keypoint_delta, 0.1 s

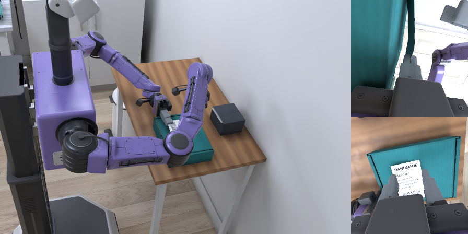R 211 1003 1120, 9 100 3, 31 0 -95, 46. L 110 1066 1128, 39 1 -92, 0 -100 -1, 0. Base. Camera 1151, 9 67 73, 99 -13 0

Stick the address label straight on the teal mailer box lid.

R500500500 L498504501 B500500500
